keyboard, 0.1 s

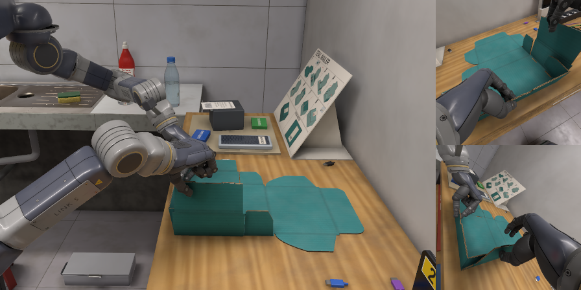R -38 395 717, 26 91 32, 58 -42 70, 41, tips 15 20 124, 23 75 125, 6 75 125, -10 40 67, -21 39 60. L -81 483 884, -10 90 -43, -99 -6 11, 0, tips 16 -30 124, 22 -42 123, 6 -43 122, -10 -43 56, -22 -42 51. Base. Camera 1335, 1 40 92, 100 -1 0

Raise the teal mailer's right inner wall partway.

R> r1 s20 k2 e1 j1 x1
